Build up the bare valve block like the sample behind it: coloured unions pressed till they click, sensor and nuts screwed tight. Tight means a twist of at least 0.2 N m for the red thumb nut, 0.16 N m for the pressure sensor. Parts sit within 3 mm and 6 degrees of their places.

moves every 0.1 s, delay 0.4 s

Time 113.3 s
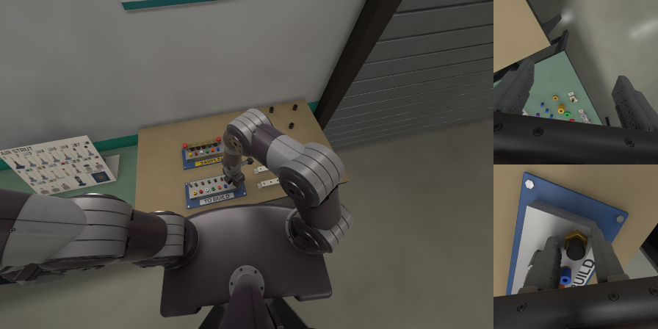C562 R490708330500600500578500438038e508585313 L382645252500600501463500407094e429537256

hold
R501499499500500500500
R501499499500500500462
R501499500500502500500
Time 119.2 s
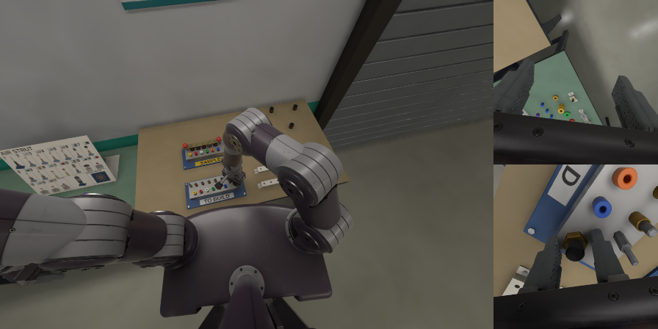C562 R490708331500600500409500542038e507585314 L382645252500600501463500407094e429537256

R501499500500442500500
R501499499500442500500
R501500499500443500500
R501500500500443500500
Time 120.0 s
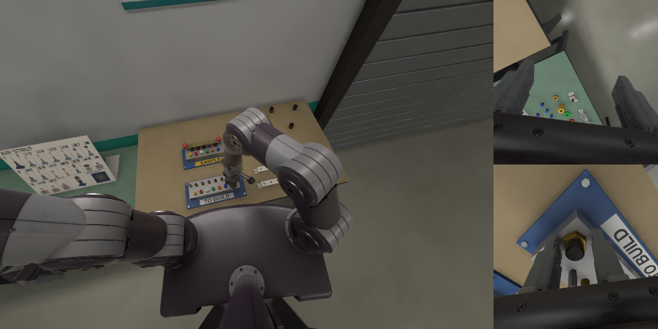C562 R490708330500600500478500402038e507585314 L382645252500600501463500407094e429537256

R501500499500443500500
R501500499500442501500
R501499500500446501500
R501499500501468500500
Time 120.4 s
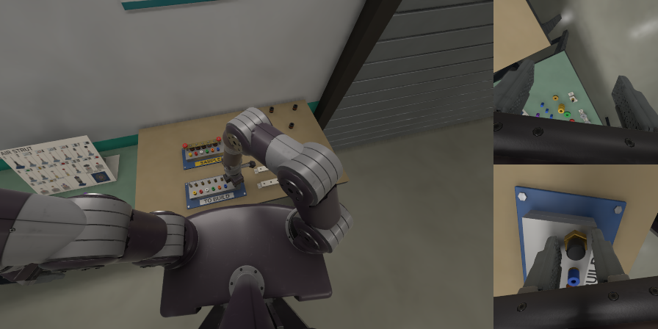C562 R490708331500600499562499422038e507585314 L382645252500600501463500407094e429537256

R501500500500489500500
hold
hold
R501499499501503500462
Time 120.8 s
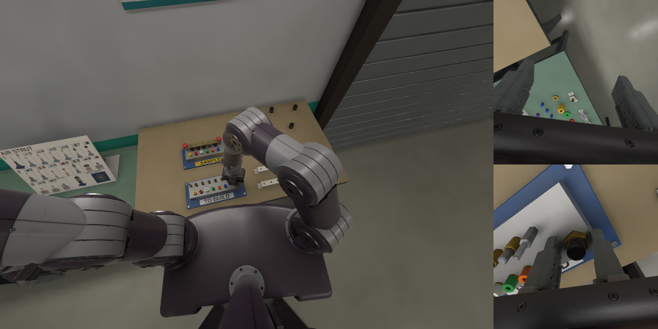C562 R490708331500600500600500491038e507585314 L382645252500600501463500407094e429537256

R501499499501507500500
R501499500500520500500
R501500500500534500500
R501500500500546500500
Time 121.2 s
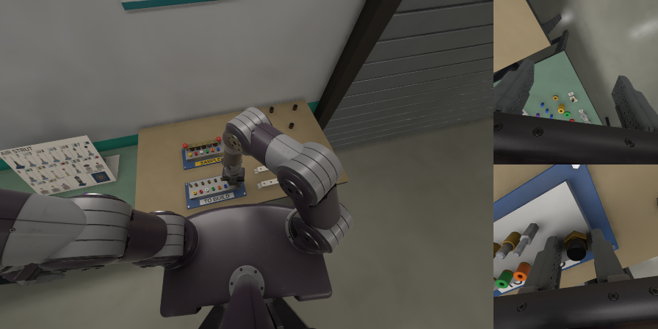C562 R490708331500600500600500495038e507585314 L382645252500600501463500407094e429537256

R501500500500553500500
R501500500500556500500
R501500500500557500500
R501500500500557500500
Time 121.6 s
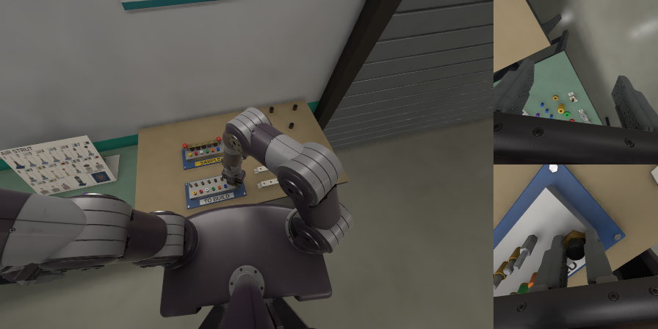C562 R490708331500600500590500457024e507585314 L382645252500600501463501407094e429537257

R501500500500557500500
R501500500500558500500
R501500499500557500500e502501497 Le499500501
R501500499500556500500
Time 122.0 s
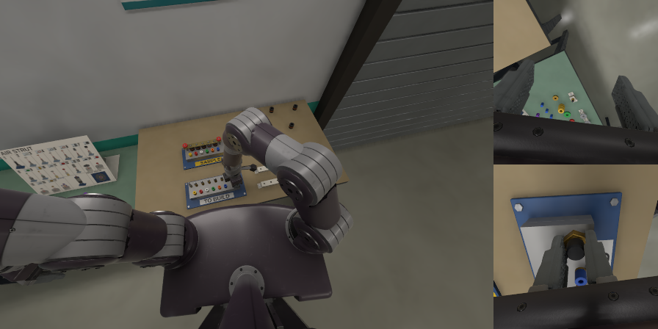C562 R490708331500600500526500404024e507585314 L382645252500600501463501407094e429537256

R501500499500557500500
R501500499500558500500
R501500499500557500500 L501499499
R501500499500557500500
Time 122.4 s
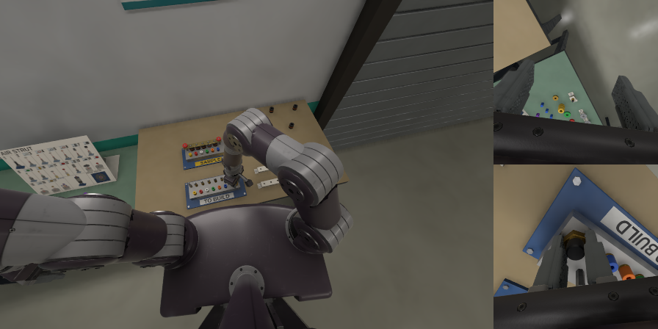C562 R490708331500600500442500418024e507585314 L382645252500600500463500407094e429537256

R501500499500555500500
R501500499500543500500
R500500499500530500500
R500500499500524500500
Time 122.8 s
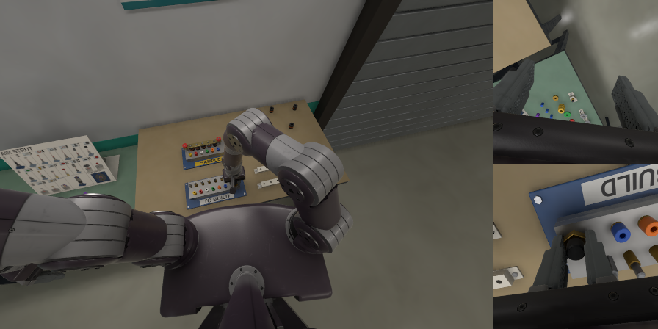C562 R490708331500600500400500493024e507585314 L382645252500600500463500407094e429537256

R500500499500522500500
R500500499500514500500
hold
hold
